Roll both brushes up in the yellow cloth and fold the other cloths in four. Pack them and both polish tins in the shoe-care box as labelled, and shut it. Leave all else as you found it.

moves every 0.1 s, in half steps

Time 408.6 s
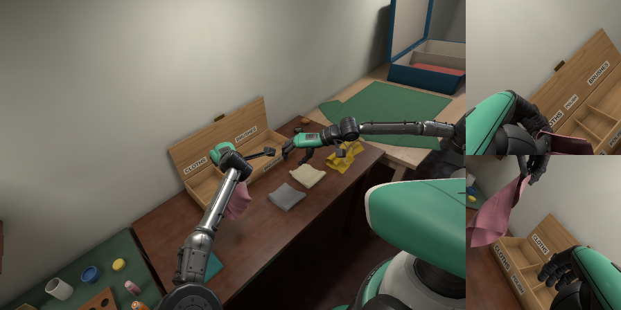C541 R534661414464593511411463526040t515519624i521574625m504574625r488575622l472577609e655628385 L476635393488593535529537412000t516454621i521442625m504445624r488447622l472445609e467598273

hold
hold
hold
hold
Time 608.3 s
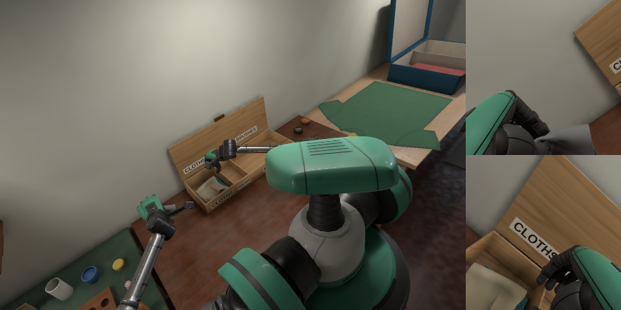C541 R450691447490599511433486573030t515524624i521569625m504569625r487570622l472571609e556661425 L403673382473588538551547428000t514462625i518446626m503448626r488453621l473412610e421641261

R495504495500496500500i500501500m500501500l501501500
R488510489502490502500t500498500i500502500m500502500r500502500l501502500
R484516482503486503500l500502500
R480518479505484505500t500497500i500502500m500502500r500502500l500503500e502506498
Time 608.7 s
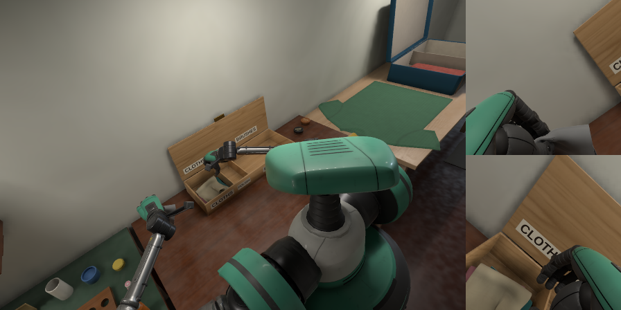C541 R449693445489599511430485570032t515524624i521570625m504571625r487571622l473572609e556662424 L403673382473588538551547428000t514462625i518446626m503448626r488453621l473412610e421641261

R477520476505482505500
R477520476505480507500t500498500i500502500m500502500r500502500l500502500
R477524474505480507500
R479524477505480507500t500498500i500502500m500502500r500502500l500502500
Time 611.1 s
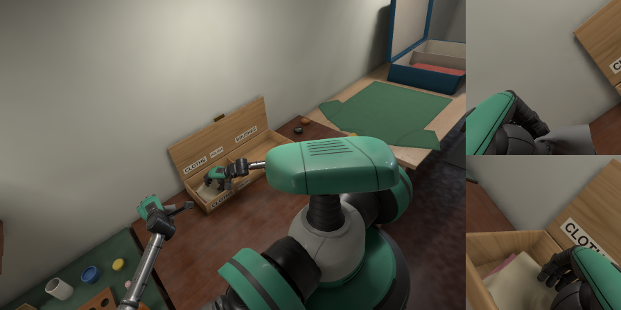C541 R446713440471595512413469537039t515520624i521574625m504574625r487574622l473577609e566670423 L403673382473588538551547428000t514462625i518446626m503448626r488453621l473412610e421641261

R519500515
R517498514
R512498509
R508498508
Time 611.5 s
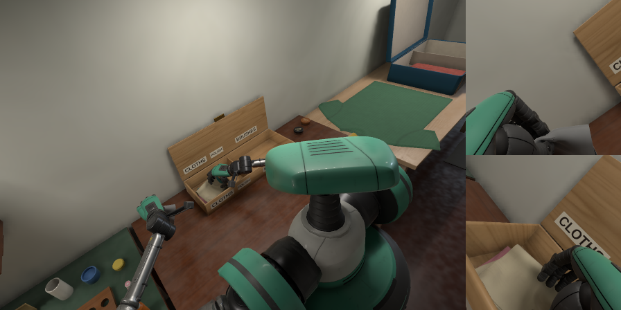C541 R450713443471595512413469537039t515520624i521574625m504574625r487574622l473577609e570669424 L403673382473588538551547428000t514462625i518446626m503448626r488453621l473412610e421641261

R505492503
R503480503
R502466500
R502456500
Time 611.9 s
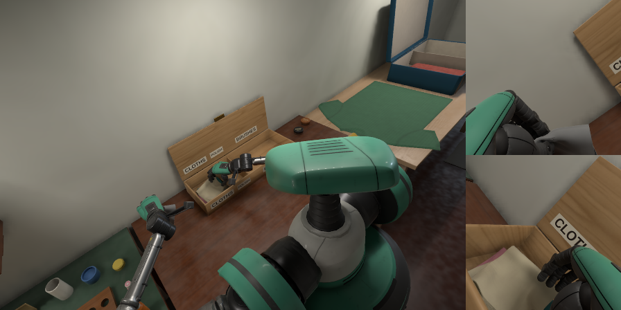C541 R450710443471595512413469537039t515520624i521574625m504574625r487574622l473577609e570668425 L403673382473588538551547428000t514462625i518446626m503448626r488453621l473412610e421641261

R502454500
R502456500
R504458501498504498500
R505460503497510495500e494478509
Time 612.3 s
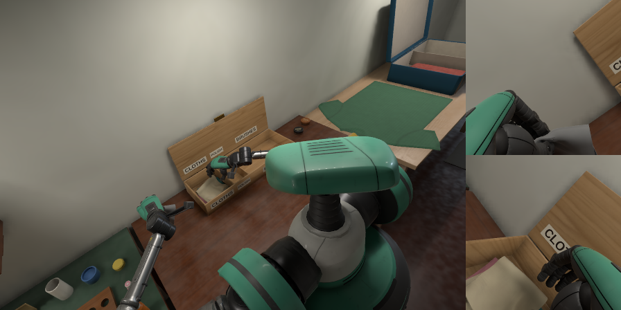C541 R451700444472595512413469538039t515520624i521574625m504574625r487574622l473577609e571664426 L403673382473588538551547428000t514462625i518446626m503448626r488453621l473412610e421641261

R507464506495516493500
R506466508494522490500
R508466508494524488500
R508470508494526488500
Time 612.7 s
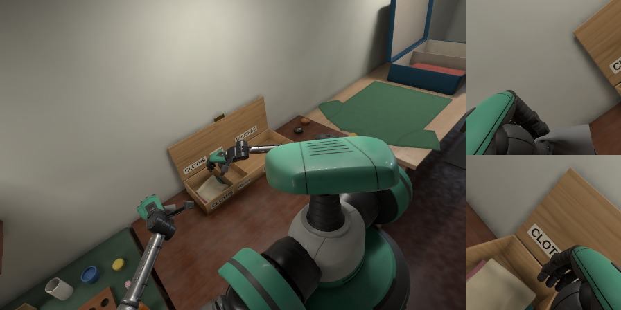C541 R453694445480597512417476551039t515520624i521574625m504574625r487574622l473577609e568660427 L403673382473588538551547428000t514462625i518446626m503448626r488453621l473412610e421641261

R509474506494522490500
R507480506494518492500
hold
hold
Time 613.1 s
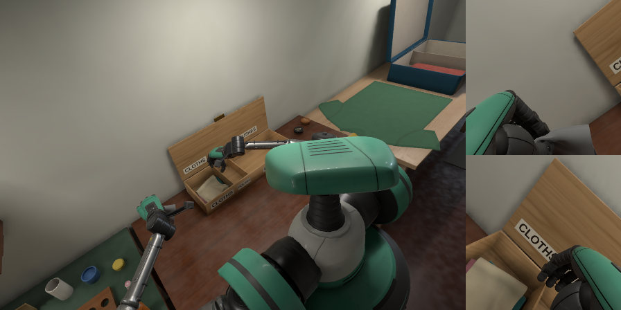C541 R454690446486598511423482562039t515520624i521574625m504574625r487574622l473577609e564658428 L403673382473588538551547428000t514462625i518446626m503448626r488453621l473412610e421641261

hold
hold
R509494504502502500500t500498500i500502500m500501500r500502500l500501500 L510500500
R521488509t500497500i500503500m500503500r500503500l500503500 L520500503498500500500
R532484513502504502500i500503500r500503500l500503500 L530500503
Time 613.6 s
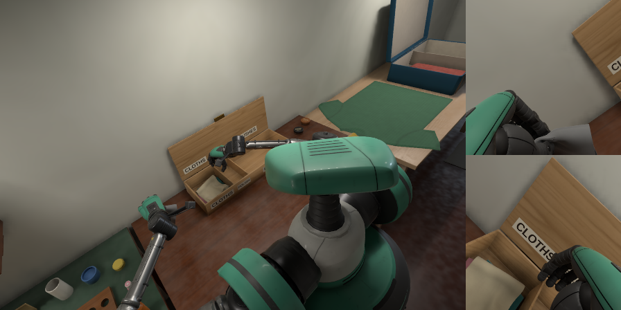C541 R455689447486598512424482562041t515519624i521575625m504575625r487575622l472577609e566658428 L404673383473588538551547428000t514462625i518446626m503448626r488453621l473412610e421641261

R539482517501504504500t500498500i500502500 L536500504497500497500
R545480520503504505500t501497500i500503500m500503500r500503500l500503500 L540500503497500497500
R548478521503504503500 L542500504497500497500
R548482521503504503500t500495500i500504500m500504500r500504500l500504500e549484503 L544500504497500497500
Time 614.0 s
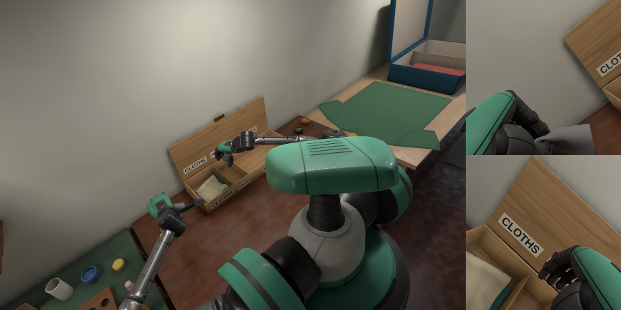C541 R464685451484598514426479564048t515515624i521579625m504579625r487579622l472581609e575657429 L412673383474590536551544426000t514462625i518446626m503448626r488453621l473412610e420642264

R548486521502504502500t500498500i500502500m500502500r500502500l500502500 L546500504497500497500
R546490523502504502500t500495500i500504500m501504500r500504500l500504500 L548500507497500497500
R546494523500504500500t500498500i500502500m501502500r500502500l500502500 L547502509497500497500
R548494525500506500500t500495500i500505500m500505500r500505500l500504500 L547502511495500497500
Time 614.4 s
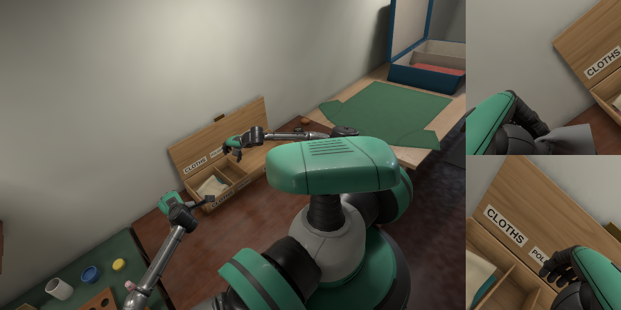C541 R474683456483597516429477566056t515511624i521582625m504583625r487583622l472586609e584655429 L422674385476591534552541426000t514462625i518446626m503448626r488453621l473412610e419643269

R549494528502506500500t500498500i500502500m500502500r500502500l500501500 L547502511
R551496528502506500500t500495500i500505500m500505500r500505500l500504500 L546500513497500497500
R553496527502506500500t500498500i500502500m500502500r500502500l500502500 L544502516497500497500
R555496527500506500500t500495500i500505500m500505500r500505500l501502500 L543502520495500497500
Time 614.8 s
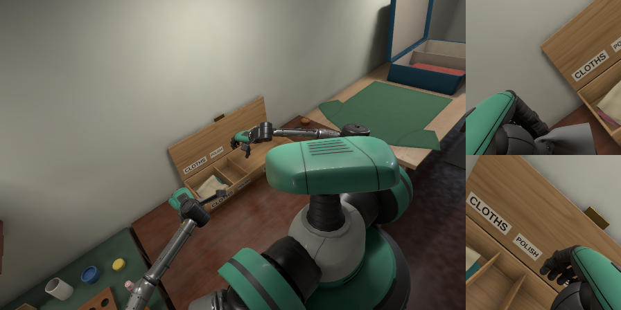C541 R484682462483597518432476569065t515507624i521587625m504587625r487587622l472590609e594653427 L431674387478592531553538424000t514462625i518446626m503448626r488453621l473412610e417645277

R553496529500506500500t500498500i500502500m500502500r500502500l501501500 L544504522495500497500e494502554
R553496530500506502500t500495500i500505500m500505500r500505500l500504498 L548504525497500497500
R551498528500506502500t500498500i500502500m500502500r501502500l500503499 L549506528497500497500
R550498526502506500500t500495500i500504500m500505500r501505500l499505498 L553508530497500497500
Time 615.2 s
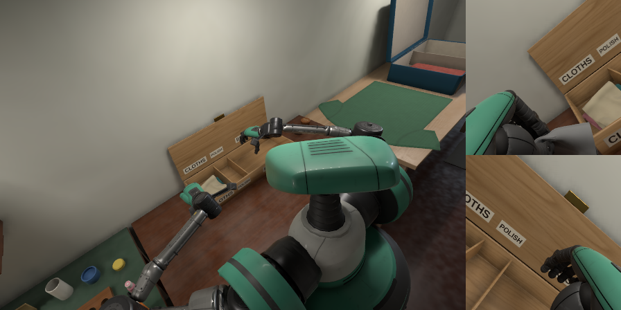C541 R495681468483597518435475572073t515503624i521591625m504591625r487592622l473591609e603651425 L441676392480594528554535423000t514462625i518446626m503448626r488453621l473412610e416646288

R548496525502506500500t500498500i500502500m500502500r500502500 L554508531495500497500
R546498525500506500500t500496500i500504500m500504500r500504500l500505498 L554510531495500497500
R542498524500506500500i500502500m500502500 L552510532495500497500e513506571
R536498521t500496500i500503500m500503500r500503500l500505498 L550512532497500497500e515504567
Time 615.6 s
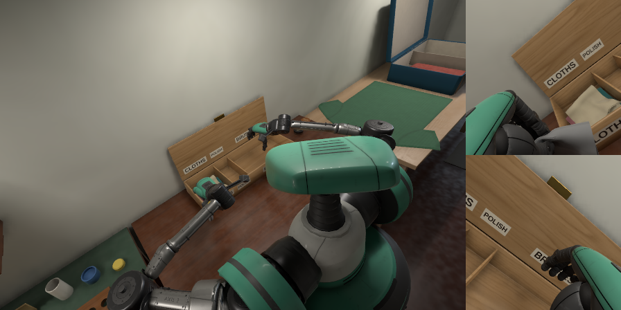C541 R504681473483597520438474574080t515499624i521595626m504595625r488595622l473595607e609648422 L451678399482595525555531422000t514462625i518446626m503448626r488453621l473412610e418648303

R529498515500504500500 L547512529497498497500e516504563
R519498508 L543512526497498497500
L537514525495500497500
L530514521495500497500
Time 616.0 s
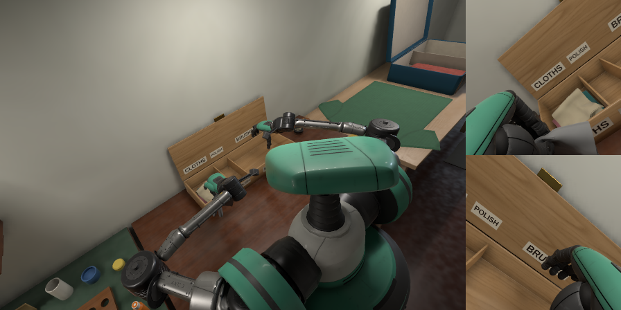C541 R508680475484597520439474575085t515496624i521596625m504596625r488597622l472598606e612647421 L460680405484596522556527422000t514462625i518446626m503448626r488453621l473412610e421650315

L523514517495500495500
L515514516495498495500
L509516516495498497500
L501518521495498497500
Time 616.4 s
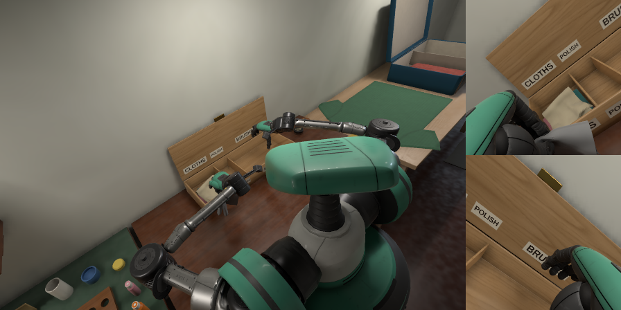C541 R508680475484597520439474575085t515496624i521596625m504596625r488597622l472598606e612647421 L464683408486597519557523421000t514462625i518446626m503448626r488453621l473412610e424651320

L499520524495500495500
L494520527495500495500
L489522528495498497500
L486520527495498497500
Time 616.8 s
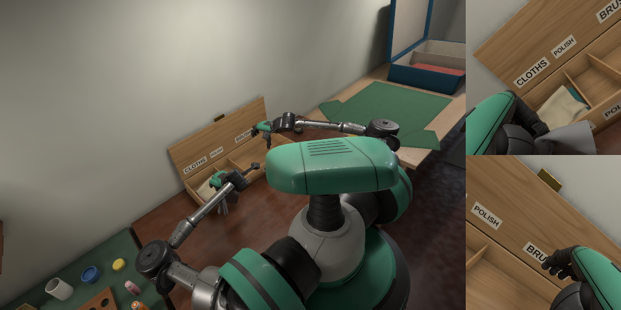C541 R508680475484597520439474575085t515496624i521596625m504596625r488597622l472598606e612647421 L463688414489598514559517421000t514462625i518446626m503448626r488453621l473412610e426653323

L486520526495500495500
L486518524495500495500e506498510
L484518523493500494500
R500500500 L483514523493500494500
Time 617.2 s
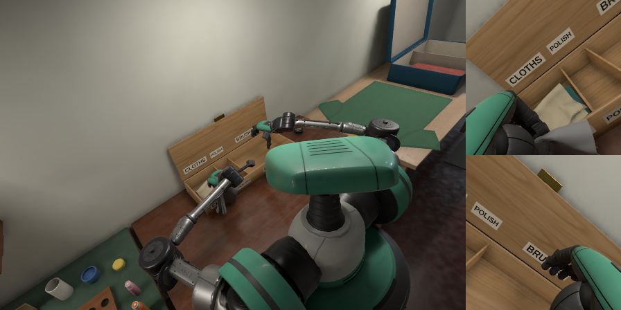C541 R508680475484597520439474575085t515496624i521596625m504596625r488597622l472598606e612647421 L460692419493599509560512421000t514462625i518446626m503448626r488453621l473412610e427653325

L483516521493500494500
L483516521493500496500
L483514523495500497500
L485512521495500495500
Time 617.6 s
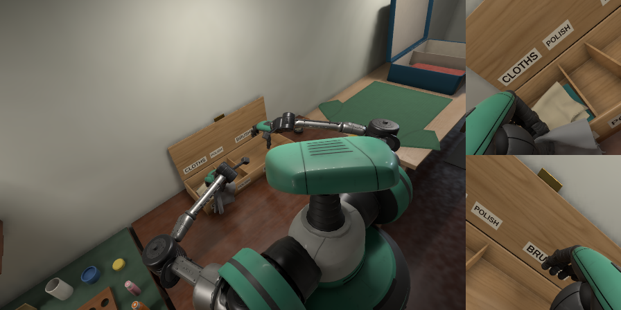C541 R508681475484597520439474575085t515496624i521596625m504596625r488597622l472598606e612647421 L456696423496600504560506420000t514462625i518446626m503448626r488453621l473412610e429654327

L485512521493500494500
L483514521493500494500
L483512521493500494500
L483512521493500494500
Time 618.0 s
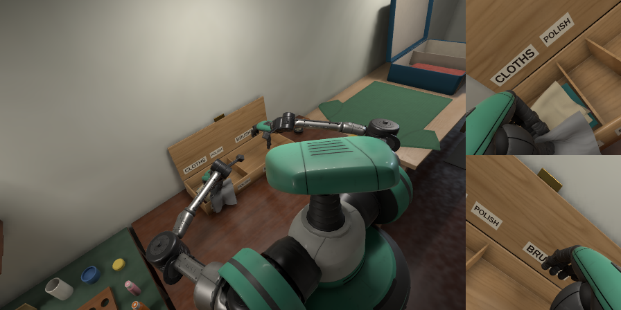C541 R508681475484597520439474575085t515496624i521596626m504596625r488597622l472598606e612647421 L453698427501600499560499420000t514462625i518446626m503448626r488453621l473412610e431654330

L483512521493500494500
L483512521493500494500
L485510521495500497500
L485510519495500497500
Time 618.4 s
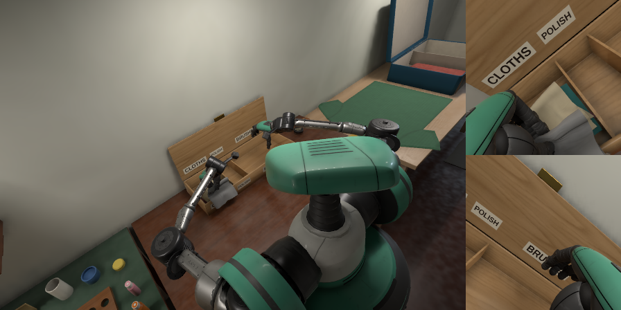C541 R508681475484597520439474575085t515496624i521596626m504596625r488597622l472598606e612647421 L450701431504600494560493420000t514462625i518446626m503448626r488453621l473412610e433655334

L488508518495500497500
L489508514495500497500
L491504510497500497500
L493502505
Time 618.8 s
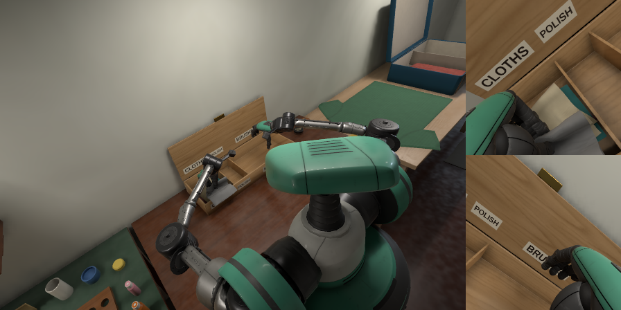C541 R508681475484597520439474575085t515496624i521596625m504596625r488597622l472598606e612647421 L448702434507599491560488420000t514462625i518446626m503448626r488453621l473412610e436654336

L498500502
hold
hold
hold
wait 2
